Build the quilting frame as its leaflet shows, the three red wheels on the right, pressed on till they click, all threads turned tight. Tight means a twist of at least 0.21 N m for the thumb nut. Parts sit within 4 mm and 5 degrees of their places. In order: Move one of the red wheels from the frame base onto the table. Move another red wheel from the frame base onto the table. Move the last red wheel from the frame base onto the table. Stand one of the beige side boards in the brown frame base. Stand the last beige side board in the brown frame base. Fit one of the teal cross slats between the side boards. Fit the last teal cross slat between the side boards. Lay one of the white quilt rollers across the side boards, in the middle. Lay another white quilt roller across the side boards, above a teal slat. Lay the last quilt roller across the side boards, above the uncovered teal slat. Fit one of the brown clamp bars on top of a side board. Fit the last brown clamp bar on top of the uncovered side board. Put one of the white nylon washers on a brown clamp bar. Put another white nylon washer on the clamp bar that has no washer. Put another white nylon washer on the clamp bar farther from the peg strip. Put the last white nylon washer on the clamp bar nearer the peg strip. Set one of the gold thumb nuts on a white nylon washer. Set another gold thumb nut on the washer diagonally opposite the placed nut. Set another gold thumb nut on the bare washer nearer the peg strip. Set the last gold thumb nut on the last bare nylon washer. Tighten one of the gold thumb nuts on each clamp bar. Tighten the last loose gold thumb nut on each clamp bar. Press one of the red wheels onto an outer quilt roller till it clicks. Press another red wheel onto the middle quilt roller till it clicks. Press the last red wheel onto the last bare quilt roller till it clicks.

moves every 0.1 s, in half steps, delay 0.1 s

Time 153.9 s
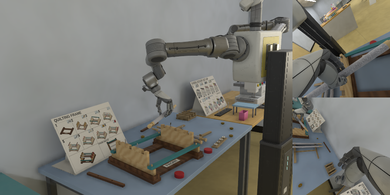C513 R646552826501600500400501508031t515527634i525574636m506574636r489574631e749494785 L522624670496600504411494545019t515469634i525435635m506434635r489434631e513523613

L455524397494536496500t500483495
L460536404494532496500t500483495
L468550418497524497500t500483495
R501498497 L478556442497516499500t500483495
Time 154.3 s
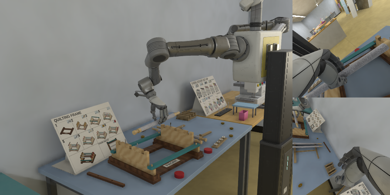C513 R646552826501600500400501508031t515527634i525574636m506574636r489574631e749494785 L513629650500600501424499565019t515469634i525435635m506434635r489434631e515523606

L490552470t500483495
L498538490t500483495
Lt500483495
Lt500483495
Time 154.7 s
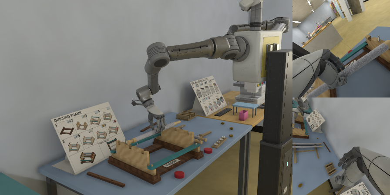C513 R645552826501600500400501508031t515527634i525574636m506574636r489574631e748494786 L510640642501600500429501571019t515469634i525435635m506434635r489434631e515529606

Lt500483495
Lt500483495
Lt500483495
L502502499t500483495
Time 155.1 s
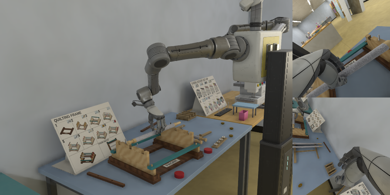C513 R646552826501600500400501508031t515527634i525574636m506574636r489574631e749494785 L510641642500600500429500571019t515469634i525435635m506434635r489434631e515529606

L503510497499500503500t500483495
L505518496t500483495
L503516497499500503500t500483495
L501510497t500483495
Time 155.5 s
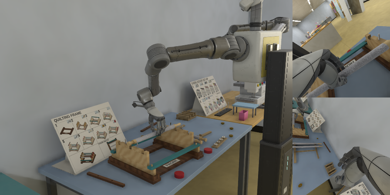C513 R646552826501600500400501508031t515527634i525574636m506574636r489574631e748494785 L510643642499600499429500571019t515469634i525435635m506434635r489434631e515530606

L501508497t500483495
L501510497t500483495
L499512498t500483495
L501512497t500483495
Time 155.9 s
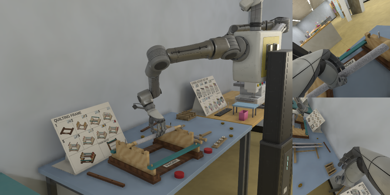C513 R646552826501600500400501508031t515527634i525574636m506574636r489574631e749494785 L510645642499600499429500571019t515469634i525435635m506434635r489434631e515532607

L501512497t500483495
L501512497t500483495
L501508497t500483495
Lt500483495
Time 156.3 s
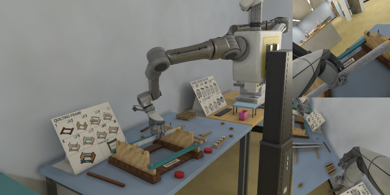C513 R646552826501600500400501508031t515527634i525574636m506574636r489574631e748494785 L510649641499600499429500571019t515469634i525435635m506434635r489434631e515534608

Lt500483495
Lt500483495
Lt500487496i498507497m500504498r500501500
Lt500496499i499502499m500501499
Lt500501500i500499500m500499500r500499500
hold
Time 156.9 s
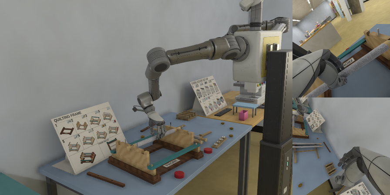C513 R646552826501600500400501508031t515527634i525574636m506574636r489574631e748494786 L510649641498600499429500571020t515470634i525435635m506434635r489434631e515535608

Li501499500m500499500r500499500
Lt500501500i500499500m500499500r500498500
Lt500502500i500497500m500497500r500497500
Lt499506500i500492500m500492500r500492500
Li500491500m500491500r500491500
Lt500503500
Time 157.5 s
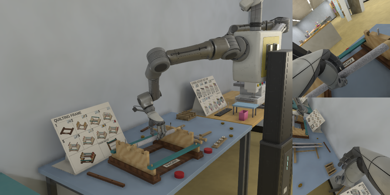C513 R646552826501600500400501508031t515527634i525574636m506574636r489574631e748494785 L510649641498600499429500571029t515474634i525430635m506429635r489429631e515535608

Lt500499500
L502488499e498490505
L502470499
L500452504500496500500
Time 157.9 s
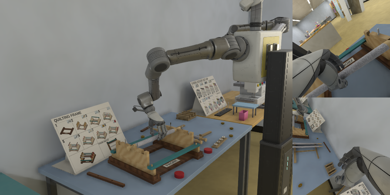C513 R646552826501600500400501508031t515527634i525574636m506574636r489574631e748494785 L510648641498600499429500571037t514476634i525423635m507423635r489423631e515534608

L495440515500490500500
L495438539503482501500
L495448567503470503500
L502462588504464505500
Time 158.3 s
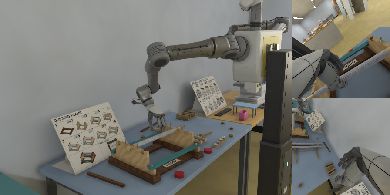C513 R646552826501600500400501508031t515527634i525574636m506574636r489574631e749494785 L509637646498600500424498565036t514475634i525423635m507423635r489423631e515527606

L507472599504462505500e491498545
L515480600504462505500e491500547
L525486598504460505500e492504549
L535494594502460506500
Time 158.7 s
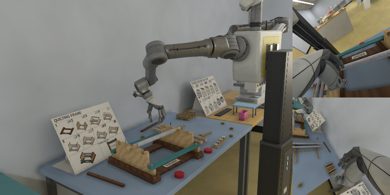C513 R645552826501600500400501508031t515527634i525574636m506574636r489574631e748494786 L510631665494600501410494543036t514475634i525423635m507423635r489423631e513526614

L543500593502462506500
L548506590504462505500
L552510589505462507500e498518548
L557516585503462507500e499514550
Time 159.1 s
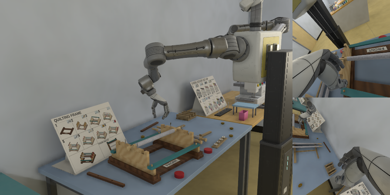C513 R646552826501600500400501508031t515527634i525574636m506574636r489574631e749494785 L518631685489599500402490516036t514475634i525423635m507423635r489423631e512529623

L560520581502462506500
L563526580502462506500
L563530578503462507500
L565534573501460508500e508526555
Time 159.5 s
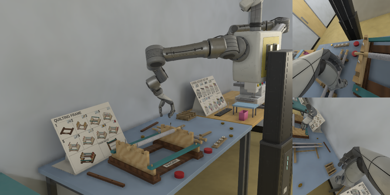C513 R646552826501600500400501508031t515527634i525574636m506574636r489574631e749494785 L529635703485599496402485488036t514475634i525423635m507423635r489423631e512532634

L566538570500460506500e512530564
L563544569500462506500e515536563
L561548568500462506500e520544563
L560554566500462506500
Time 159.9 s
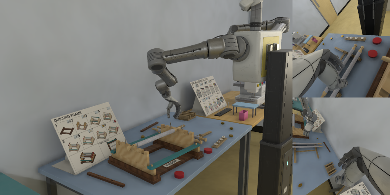C513 R646552826501600500400501508031t515527634i525574636m506574636r489574631e749494785 L541642717482598491409480465036t514475634i525423635m507423635r489423631e514538647

L557560563500462506500
L550568557500464506500
L540574548500464506500
L529570533502472504500
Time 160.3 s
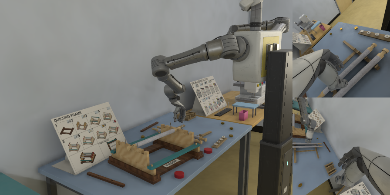C513 R646552826501600500400501508031t515527634i525574636m506574636r489574631e749494785 L552653731482597484423476442036t514475634i525423635m507423635r489423631e520550659

L515560515502486504500
L505540502
L500520496
hold
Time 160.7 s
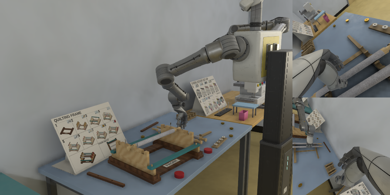C513 R646552826501600500400501508031t515527634i525574636m506574636r489574631e749494785 L557667738482596480434473430036t514475634i525423635m507423635r489423631e526562663

hold
hold
L501508497502500499500
L501520497
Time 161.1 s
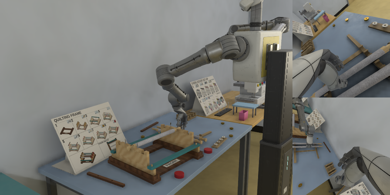C513 R646552826501600500400501508031t515527634i525574636m506574636r489574631e749494785 L557668738482596480434473430036t514475634i525423635m507423635r489423631e526562663

L501532497
L499538498
L498534496
L501526497502500499500
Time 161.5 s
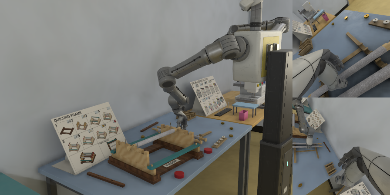C513 R646552826501600500400501508031t515527634i525574636m506574636r489574631e749494785 L557674738482596481433474430036t514475634i525423635m507423635r489423631e529566664

L501512497
hold
hold
Lt500497500i500501500m500502500r500501500
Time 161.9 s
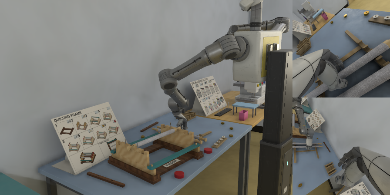C513 R646552826501600500400501508031t515527634i525574636m506574636r489574631e749494785 L557678738482597481433474430036t514475634i525423635m507423635r489423631e530569664

Lt501494500i500504500m500505500r500504500
Lt501494500i500504500m500505500
Lt501495500i500504500m500505500r500504500
Lt500501500i500504500m500505500r500504500
Lt500501500i500504500m500505500r500504500
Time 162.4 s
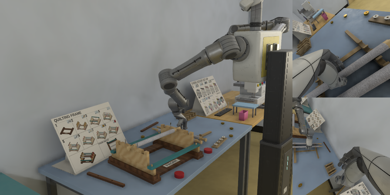C513 R646552826501600500400501508031t515527634i525574636m506574636r489574631e749494785 L557678738482597481433474430026t515470635i525427635m506428635r489427631e530569664

Li500505500m500505500r500504500
Li500505500m500505500r500504500
Li500505500m500500499r500504500
Li500505500m500499499r500504500
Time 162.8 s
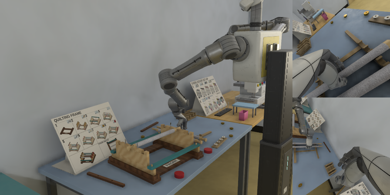C513 R646552826501600500400501508031t515527634i525574636m506574636r489574631e749494785 L557678738482597481433474430022t515472635i525433635m507434636r489432631e530569664

Lt501495499i499501499m500502499r500505500
Lt501488497i499504498m500505499r500506500
Lt502481495i498507497m500506499r500502499
Lt502480494i499509497r500503499
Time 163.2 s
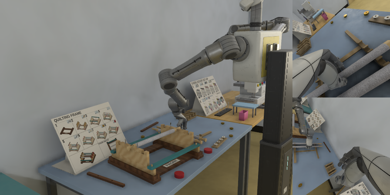C513 R646552826501600500400501508031t515527634i525574636m506574636r489574631e749494785 L557678738482597481433474430021t515472635i525435635m507434635r489436632e530569664

L499496498t502481495m500505498r500504499
L499480498t501482495r500503499
L500458496500502500500t501482495r500504498e483470501
L500432494502506499500t501482495m499506498e472450496
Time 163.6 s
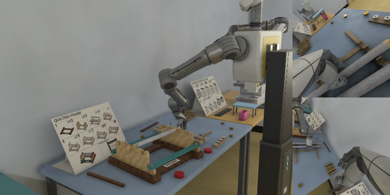C513 R646552826501600500400501508031t515527634i525574636m506574636r489574631e749494785 L557677738482597481433474430019t515470634i525435635m507435635r488436632e530568664

L498410490502512499500t501482495
L495394483503522497500t501482495r500503499
L493390473502532495500t501482495
L489394457502538495500t501482495
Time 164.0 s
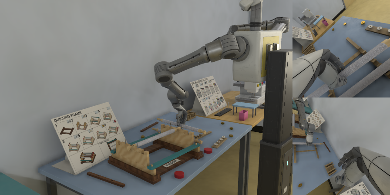C513 R646552826501600500400501508031t515527634i525574636m506574636r489574631e749494785 L556660736481597485427476436019t515470634i525435635m506435635r488436631e523555661

L484402446502538495500t501482495
L478412431501538493500t501482495
L475420419500538494500t501482495e475430445
L471434410500538494500t501482495e479440435
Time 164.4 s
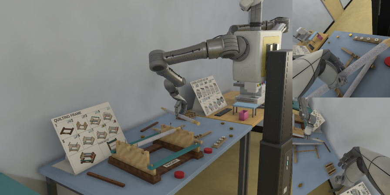C513 R646552826501600500400501508031t515527634i525574636m506574636r489574631e749494785 L553640726481598493412480457019t515470634i525435635m506435635r488436631e515538652

L468444403500538494500t501482495e485448433
L466456397499538492500t501482495
L465464395497538493500t501482495
L464474392497538493500t501482495m500506497
